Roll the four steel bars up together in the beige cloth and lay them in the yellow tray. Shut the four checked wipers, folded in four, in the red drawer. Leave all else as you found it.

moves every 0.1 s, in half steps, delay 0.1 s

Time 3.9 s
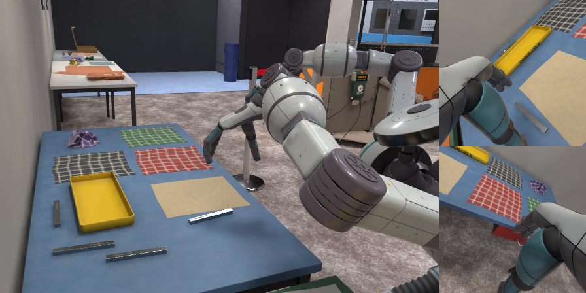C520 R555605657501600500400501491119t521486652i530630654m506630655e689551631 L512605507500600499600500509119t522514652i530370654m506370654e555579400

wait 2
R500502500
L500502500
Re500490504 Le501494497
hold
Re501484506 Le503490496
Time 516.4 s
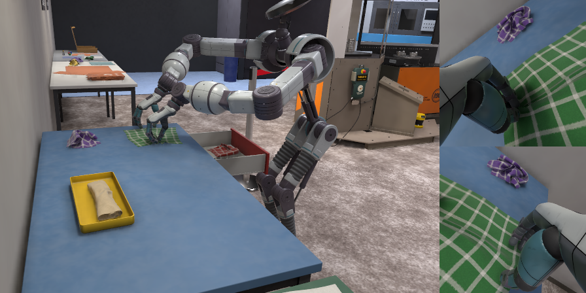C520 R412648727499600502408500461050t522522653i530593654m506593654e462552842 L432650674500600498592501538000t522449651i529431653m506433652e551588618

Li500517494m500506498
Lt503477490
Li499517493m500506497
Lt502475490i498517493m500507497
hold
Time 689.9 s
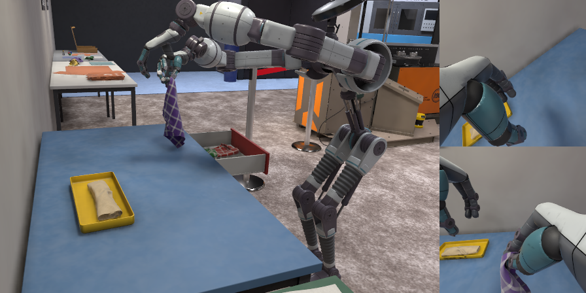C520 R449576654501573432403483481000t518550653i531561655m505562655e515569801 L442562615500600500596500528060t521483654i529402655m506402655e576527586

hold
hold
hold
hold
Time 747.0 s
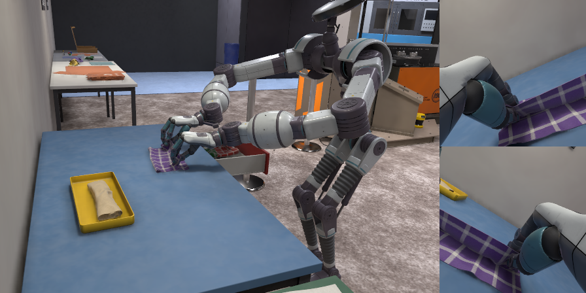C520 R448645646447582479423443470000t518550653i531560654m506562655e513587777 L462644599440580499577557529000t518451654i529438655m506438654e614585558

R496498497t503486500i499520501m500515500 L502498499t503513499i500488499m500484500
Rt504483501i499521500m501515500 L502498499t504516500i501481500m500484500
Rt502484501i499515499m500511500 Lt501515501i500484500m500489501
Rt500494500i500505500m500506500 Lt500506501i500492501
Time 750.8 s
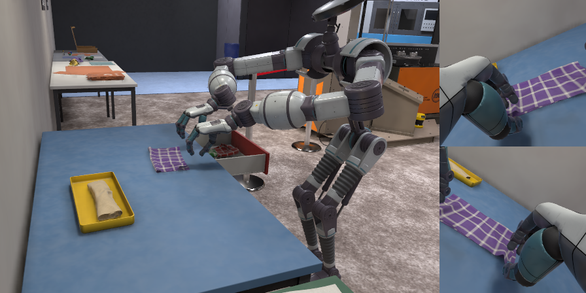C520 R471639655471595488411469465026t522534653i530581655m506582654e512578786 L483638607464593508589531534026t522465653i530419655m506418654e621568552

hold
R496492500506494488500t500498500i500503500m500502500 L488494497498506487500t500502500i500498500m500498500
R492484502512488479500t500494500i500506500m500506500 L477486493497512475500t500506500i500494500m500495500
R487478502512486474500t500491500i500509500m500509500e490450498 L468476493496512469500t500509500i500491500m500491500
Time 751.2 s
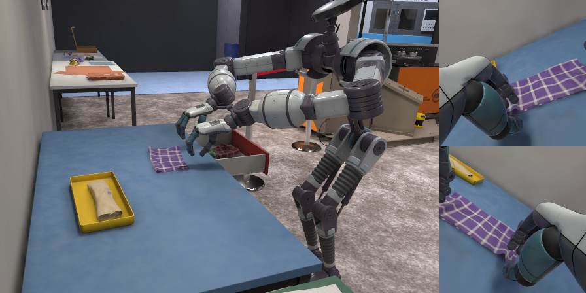C520 R471637654476597490411475462028t522533653i530583655m506583654e511574785 L482638606470595508591526532028t521466653i530418655m506417654e617562553

R487482502511486472500t500489500i500510500m500511500 L470482492495512467500t500511500i500489500m500490500
R487480500512486474500t500490500i500510500m500510500 L471480490494512468500t500510500i500490500m500490500e443434529
R490480498510486475500 L472480491494514469500e445442533
R492484493508480480500 L471484496496520478500
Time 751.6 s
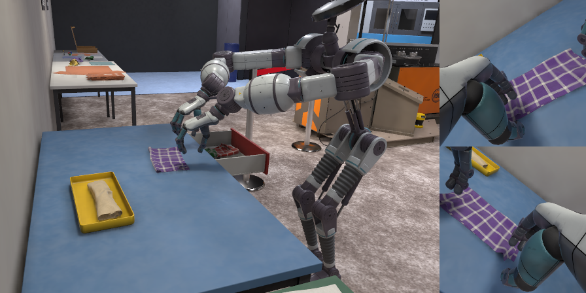C520 R469633655498600500413498450055t521520653i530596655m506596654e509566783 L476633604497600506598502521055t521479653i530404655m506404654e604549559

R491492486506474488500 L470492501497524488500
R491500482503470496500 L468500502496528495500
R491500480500468500500 L468502502497532499500
R491500480500468500500 L469502504498534501500
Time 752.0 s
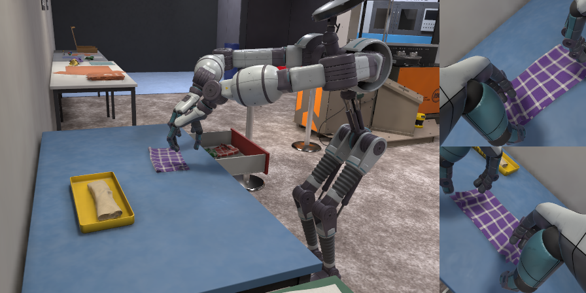C520 R467632652503600503424504435057t521519653i530597655m506597654e509564781 L470632604504600504600496503057t521480653i530403655m506403654e598549563

R491502480500468500500 L467500505498532501500
R492502479499468498500e498498486 L467502505498532501500e470516521
R492502479499468498500e497498484 L469504504498534501500
R492500479500468500500e497504479 L469502504498534501500
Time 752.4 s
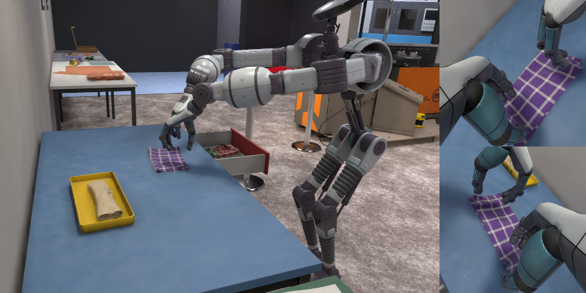C520 R466633648502600504442505418057t521519653i530597655m506597654e508564777 L463633605504600502598496478057t521480653i530403655m506403654e592553567

R492502479500468500500e497506479 L469504504497532499500
R492502479500466500500 L466502503496532500500
R492504479500466500500 L469504504497532499500
R492504479499470498500 L470504507498532501500
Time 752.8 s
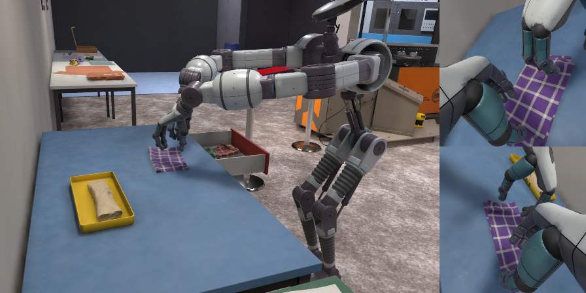C520 R464633643501600505468505405057t521519653i530597655m506597654e508566772 L455633605505600498588495452057t521480653i530403655m506403654e584560574

R494508478499470498500 L472508511499534503500
R495512476498472501500 L476514514501534502500
R496516473496474502500 L479516517501532502500
R496518473496474502500 L480518518501532502500e462520551
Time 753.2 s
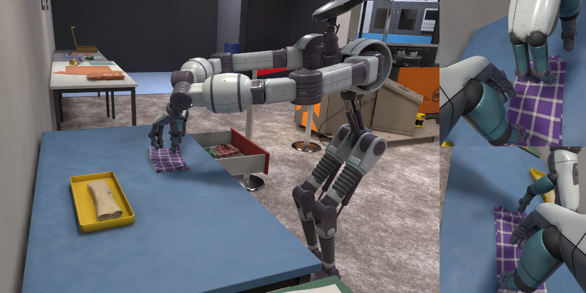C520 R463636637500600504489504401057t521519653i530597655m506597654e508571764 L450636608503600498573496432057t521480653i530403655m506403654e575567583

R499516474498474501500 L480518518501532502500e457516558
R499516474498474501500 L481518520501532502500e454518566
R499518474497474504500 L481520520501532502500e450518577
R497516475497476504500 L480516518501532502500e448510591
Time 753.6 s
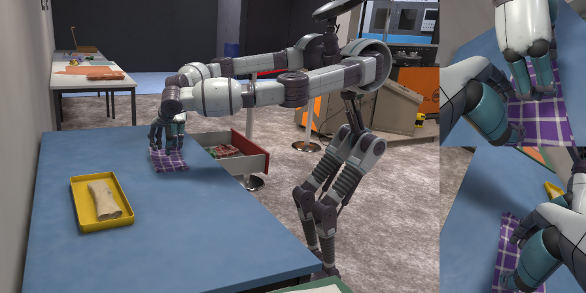C520 R462639632499600502506502400057t521519653i530597655m506597654e509575756 L446639612501600498557498418057t521480653i530403655m506403654e565571597

R498516477498478501500 L482514518501530502500e439504615
R496514478498478501500 L485512516499522503500
R498514477496476502500 L494508510498512501500
R500514482498482501500 L501504502
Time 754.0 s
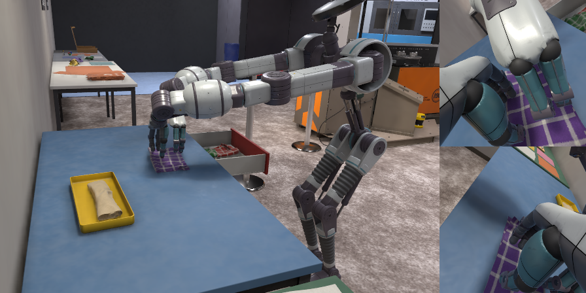C520 R462643626498600499526499404057t521519653i530597655m506597654e510579746 L442642615498600500539500408057t521480653i530403655m506403654e555571617

hold
hold
R500498500
R500500500500500500500 L499500503
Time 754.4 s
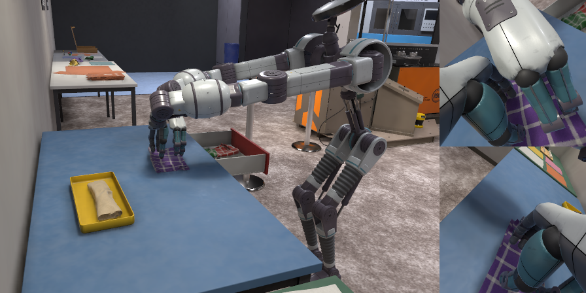C520 R462643625498600499529500404057t521519653i530597655m506597654e511580744 L442642615499600499539500408057t521480653i530403655m506403654e555571618

R500500500
hold
R503500501 L504500498 B502500500
R508500503 L509498500 B504500500
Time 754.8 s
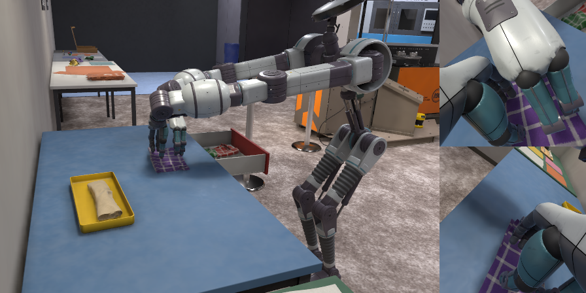C520 R462643625498600499530499404057t521519653i530597655m506597654e511580744 L442642615499600499539499408057t521480653i530403655m506403654e555571616

R512502503 L512500501 B506500500
R515502504e497494517 L515502504 B509500500
R519500507 L520500506 B511500499
R521498508 L523500507 B512500499
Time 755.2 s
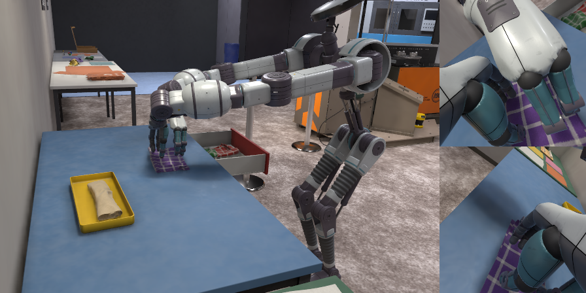C520 R462643625497600499529500404057t521519653i530597655m506597654e507579746 L442642615499600498539499408057t521480653i530403655m506403654e558572602

R524504509 L523502507 B512500500
R523500507 L523498507 B512500500
R522500505 L523496507 B512500499
R520500506 L520498506 B511500499
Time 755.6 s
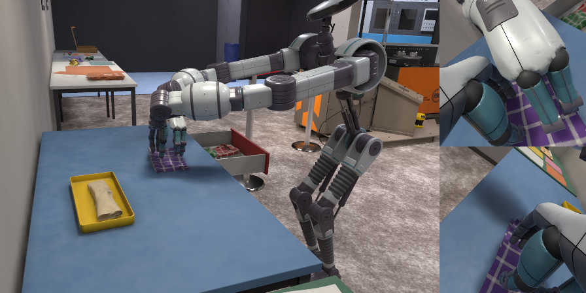C520 R462643625497600499529500404057t521519653i530597655m506597654e502580749 L442642615499600498539499408057t521480653i530403655m506403654e559573591

R517500508 L517500503 B510500500
R513500505500498500500 L513500505 B507500500
R510500502 L510498502 B505500500
R507498501
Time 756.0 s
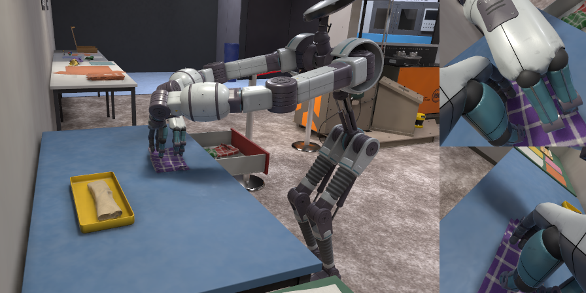C520 R461644625497600499530500405057t521519653i530597655m506597654e498580751 L442642615499600499539499408057t521480653i530403655m506403654e559573586

L503498501
hold
hold
hold
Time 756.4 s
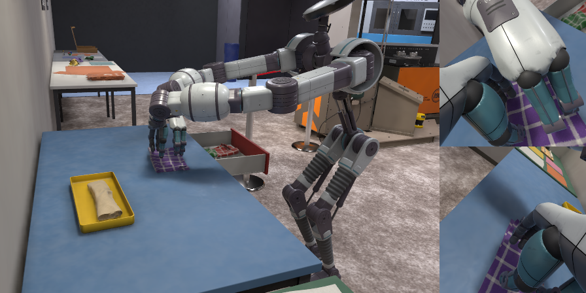C520 R462643625497600499530500405057t521519653i530597655m506597654e498580751 L442642615499600499539499408057t521480653i530403655m506403654e559573586

R497508499 L496508502500506500500
R497514499 L494516505500510500500
R498518501 L491522509501512502500
R498514501 L493520508501512502500
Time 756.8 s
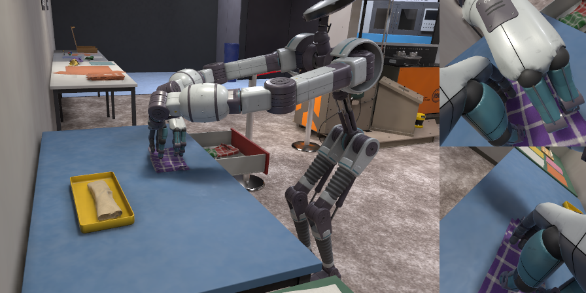C520 R462645625498600499530500405057t521519653i530597655m506597654e499581750 L441644616498600499534500406057t521480653i530403655m506403654e556575590

R500510500 L496512506500508500500
hold
R502500499
hold
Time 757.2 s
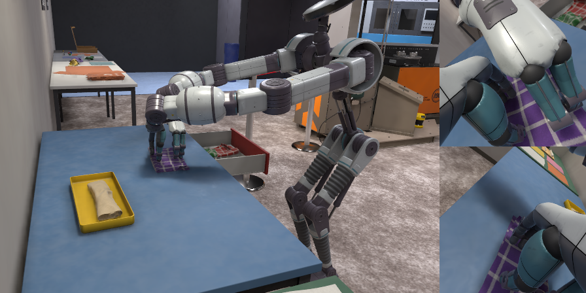C520 R461647625498600499530500405057t521519653i530597655m506597654e499582750 L441646617498600500530500405057t521480653i530403655m506403654e555576593

hold
hold
R500504500 L500506500
R499508498 L500510500
R499512498 L500512500
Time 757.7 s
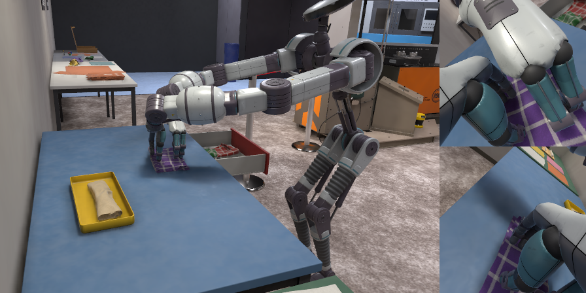C520 R461647625498600499530500405057t521519653i530597655m506597654e499582750 L441647617498600500530500405057t521480653i530403655m506403654e555577593

R499512498 L500510500
R500512500 L500510500
R502510499 L500510500
L500510500
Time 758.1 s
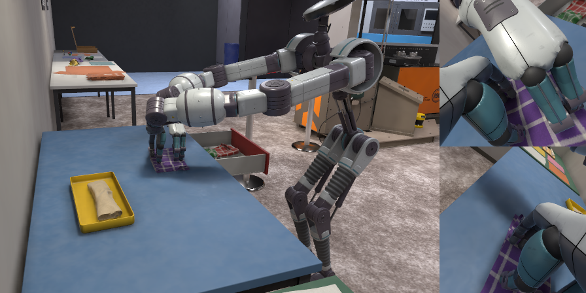C520 R462650625498600499530500405057t521519653i530597655m506597654e499584749 L441648617498600499530500405057t521481653i530403655m506403654e554577594

hold
R497504499 L499510498502500499500
Lm500500501
hold
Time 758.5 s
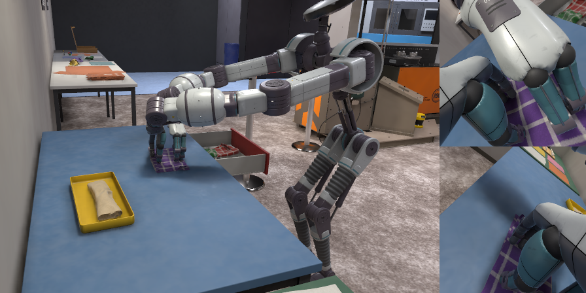C520 R462650625497600499530499405057t521519653i530596655m506597654e499584749 L441648617498600499530500405057t521481653i530403655m506403654e554577594

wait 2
R497506499t500500501 Lm500499500
hold
Ri501501500
R498506501
Lt500499501
hold
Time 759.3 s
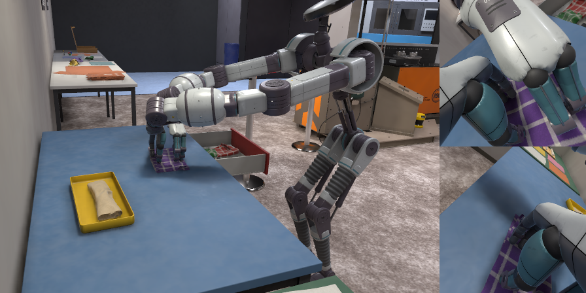C520 R462650625497600499530500405057t521520654i530597655m506597654e499584749 L441648617498600499530500405057t521481653i530403655m506403654e554577594

Rt500500499 Lm500499501
R497508499
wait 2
Ri499500500 Lt500498500i500501500m500501500
Rt500504500i499496500m500496500 Lt500495499i500504500m500505500
Rt500505500i500495500m500495500 Lt500494499i500505500m500506500
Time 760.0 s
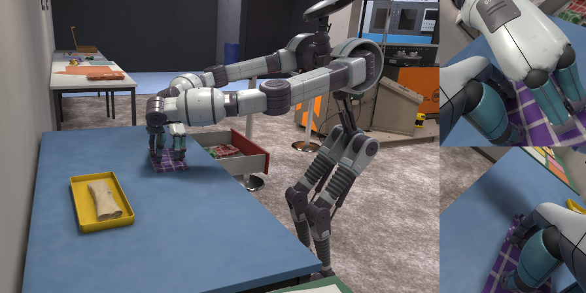C520 R462650625497600499530499405056t521519653i530596654m506596654e499584749 L441648617498600499530500405055t521480654i530405655m506405655e554577594

Li500505500
Rt500504500i500495500m500495500 Lt500496500i500505500m500505500
Rt500504500i500495500m500495500 Li500505500m500505500
Rm500495500 Lt500496500i500505500m500505500
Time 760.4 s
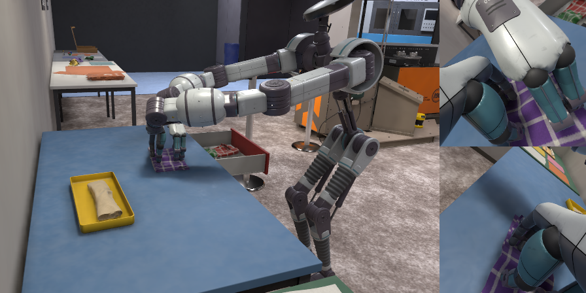C520 R462650624497600499530499405045t521524653i530591654m506589654e499584749 L441648617498600500530500405044t521476653i530411655m506412654e554577594

R498508501t500504500i500495500m500495500 Lt500496500i500505500m500505500
Rt500504500i500495500m500495500 Lt500495500i500505500m500505500
Rm500495500 Lt500495500i500505500m500505500
Rt500504500i500495500m500495500 Lt500495500i500505500m500505500
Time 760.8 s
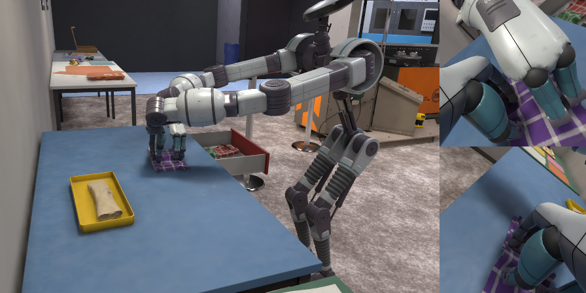C520 R462650625497600499530499405036t521527653i530586655m506583654e499584749 L441648617498600499530500405035t521473653i530417655m506418654e554577594

Rt500504500i500495500m500495500 Lt501494500i500505500m500505500
Rt500504500i500495500m500495500 Lt501494500i500505500m500505500
Rt500504500i500495500m500495500 Lt500494500i500505500m500505500
Rt500504500i500495500m500495500 Lt500494500i500505500m500505500
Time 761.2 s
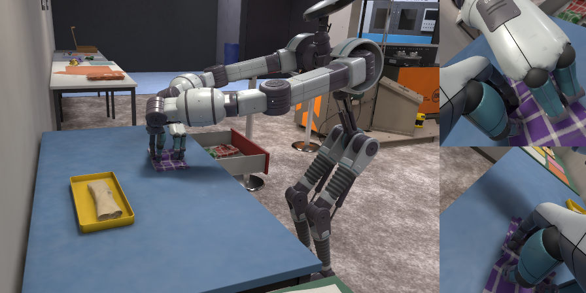C520 R462650624497600498530499405027t521531653i530581655m506577654e499584749 L441648617498600499530500405024t521468654i530423655m506424654e554577594

Rt500505500i500495500m500495500 Lt500494500i500506500m500505500
Rt500505500i500495500m500495500 Lt500493500i500506500m500505500
Rt501505500i500495500m500495500 Lt500493500i500506500m500505500
Rt501505500i500495500m500495500 Lt500493500i500506500m500505500
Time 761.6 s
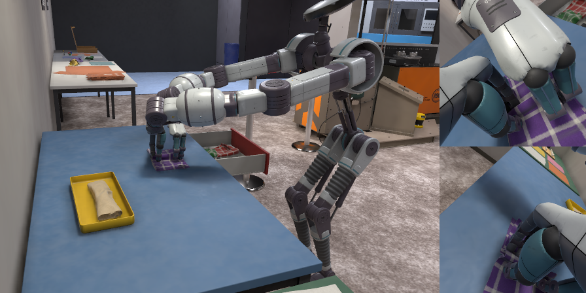C520 R462650624497600498530499405015t521537653i530575655m506571655e499584749 L441648617498600499530500405012t521462654i530430655m506430655e554577594

Rt500505500i500495500m500495500 Lt500492500i500507500m500505500
Rt500505500i500495500m500495500 Lt500492499i500507499m500505500
Rt500505500i500495500m500495500 Lt500492499i500507499m500505500
Rt500505500i500494500m500494500 Lt501494498i500505498m500501499
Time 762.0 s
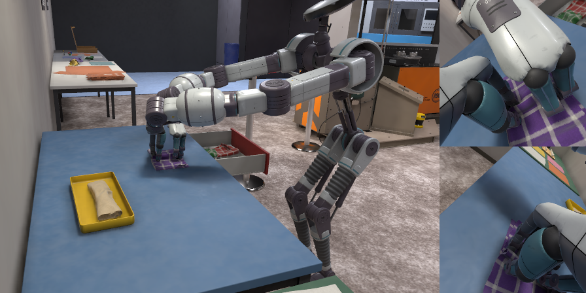C520 R462650624497600498530499405005t521541654i530569655m506565655e499584749 L441648617498600499530500405002t521458654i530435656m506436655e554577594

Rt500506500i500494500 Lt502481494i499512495m500505497
Rt500503499i500493499 Lt503470489i499519492m501509495
Rt501507498i500495498m500496498 Lt504464486i498523490m501511495
Rt502520494i500488495m500491496
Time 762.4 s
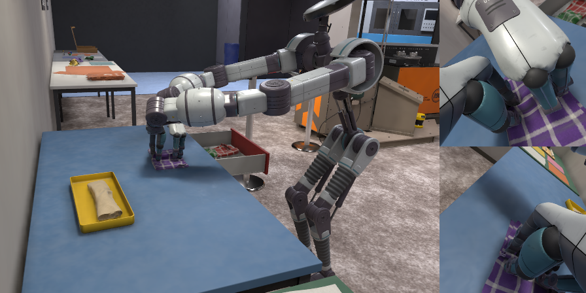C520 R462650624497600498530499405003t520541654i530565655m506564656e499584749 L441648617498600500530500405000t522456654i533437655m506436654e554577594

Rt504531489i499482492m501488494
Rt505536486i499478490m501486493 Li496522490
Lt503465485m501510495
hold
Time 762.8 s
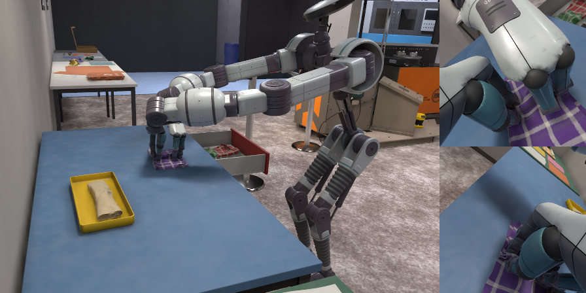C520 R462650625497600499530499405000t519544653i528565655m503563656e499584749 L441648617498600500530500405000t521456654i530437655m506437654e554577594

Lt504465485i499523489
L498512496
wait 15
R498502501 L498506496
R498494501 L498498496
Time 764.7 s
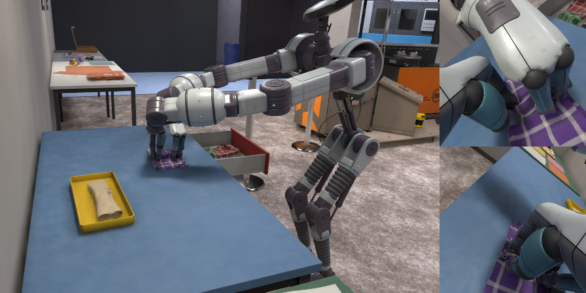C520 R462650625497600499530500405000t519544653i528565655m503562655e499584749 L441648617498600500530500405000t521455654i529437655m506437654e554577594

R500488500 L498492496
R500482500 L499486498
R501474502e495482504 L499478498m501510495
R504470503e494476505 L499472498
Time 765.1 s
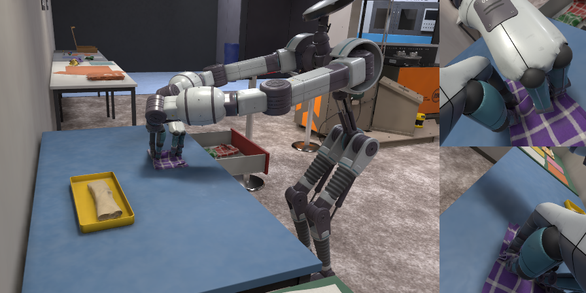C520 R461646624497600499530500405000t519544653i528565655m503562655e499582750 L441645617498600500530500405000t520455654i529437655m506438654e555576593

R503468501 L500470500
R503468501 L499470498
R502466499 L498468496e501478493
R500468500 L500468496e501476493
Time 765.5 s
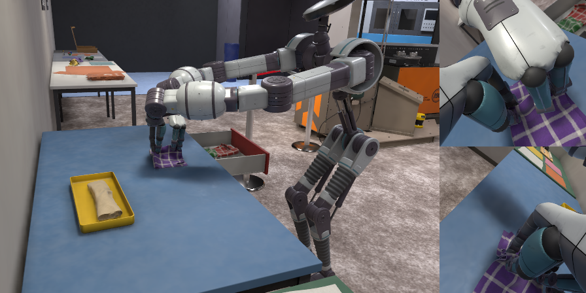C520 R461638624497600499530500405000t519544653i528565655m503562655e498578751 L440637617498600500530500405000t520455654i529437655m505438654e555572591

R503480501 L501480497
R503492501 L501494497
hold
hold
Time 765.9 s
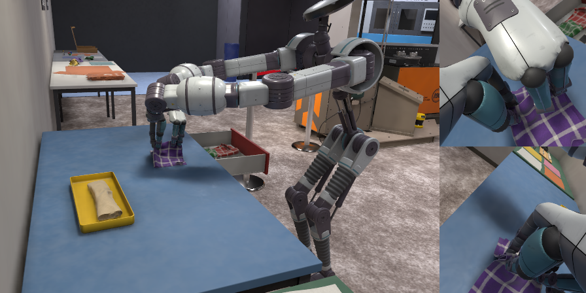C520 R461636624497600499530500405000t519544653i528565655m503562655e498576751 L441635617498600500530501405000t520455654i529437655m505438654e555570590

hold
hold
hold
L499502498
hold
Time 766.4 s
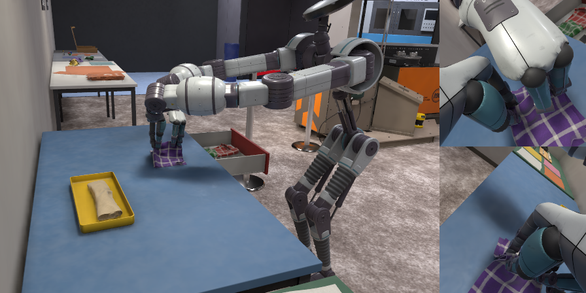C520 R461636624497600499530500405000t519544653i528565655m503562655e498576751 L441635617498600500530501405000t520455654i529437655m505438654e555570590

hold
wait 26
R501484502 L501484497
R501468502 L501468497
R503458501 L498460496
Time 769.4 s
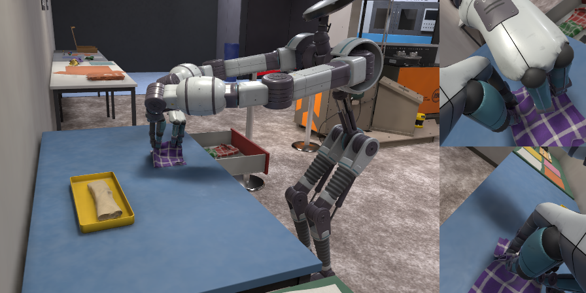C520 R461634624497600499530500405000t519544653i528565655m503562655e497575751 L441633617499600500530501405000t520455654i529437655m505438654e556569590

R504460500 L499460498
R503460501 L499460498
R501460502 L499462498
R504460503e496476506 L504462498
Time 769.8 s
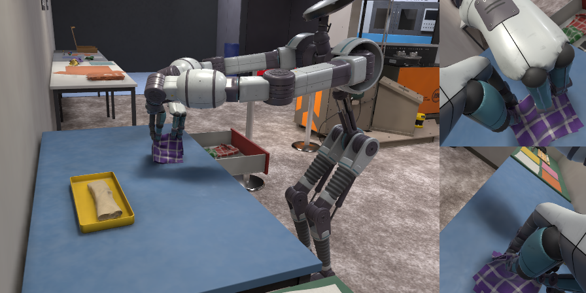C520 R461626624497600499530500405000t519544653i528565655m503562655e497571751 L441625617498600500530501405000t520455654i529437655m505438654e556565589

R509460505500498500500e495474509 L506460499497498499500e510472484
R515458508500494500500 L513456500497494499500e516470473
R520456510497494499500 L520456500496492500500e521472466
R523454511497494499500 L521456499496492500500e524472466
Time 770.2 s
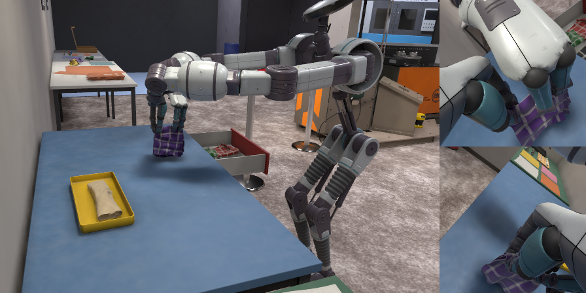C520 R463617626497600498533499405000t519544653i528565655m503562655e496567754 L443616618499600499533499405000t520455654i529437655m505438654e559560583

R520458510500492500500 L521458501497494499500
R512476507m504488493 L512474501499496498500
hold
R501500502
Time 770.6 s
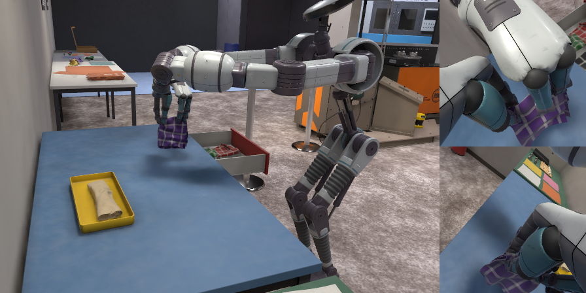C520 R467610627497600497536499407000t519544653i528565655m504562656e496565755 L447609618500600497536497407000t520455654i529437655m506438654e562556580

hold
hold
B495501500
B483502501
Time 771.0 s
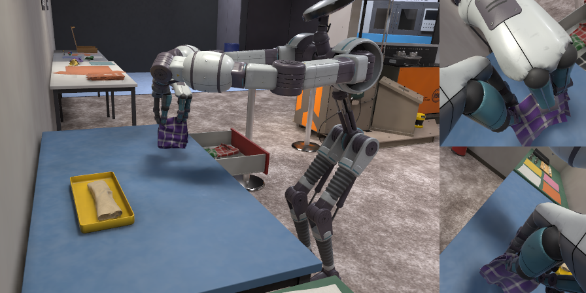C520 R467610627497600497536498407000t519544653i528565655m504563656e496564755 L447610618500600497536497407000t520455654i529437655m506438654e562556580

B469504501
B461505501
B465505501
B479503501
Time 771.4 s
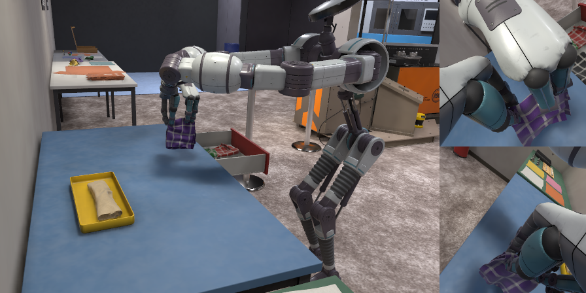C520 R480610630497600497537499407000t519544653i528565655m504563656e510564758 L460609621500600497536497407000t520455654i529437655m506438654e577556583

hold
L479520492499500498500
L483518492
R501502502499500498500
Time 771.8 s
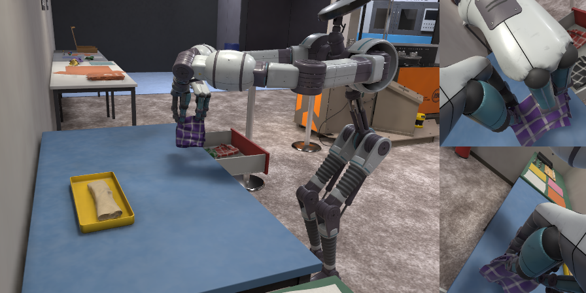C520 R482611630497600497537499407000t519544653i528565655m504563656e511565758 L462610621500600496537497407000t520455654i529437655m506438654e578556583

hold
hold
hold
hold
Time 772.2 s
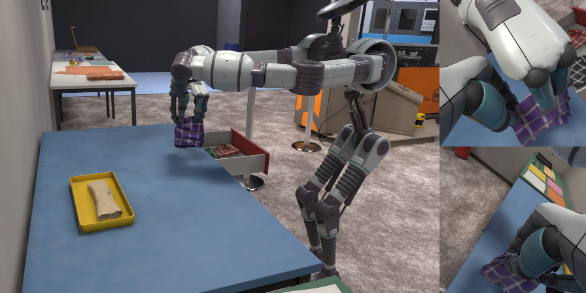C520 R484609630497600497537498407000t519544653i528565655m504563656e512565759 L464608621499600496537497407000t520455654i529437655m506438654e579556583

hold
R500500500 L500500500
hold
hold
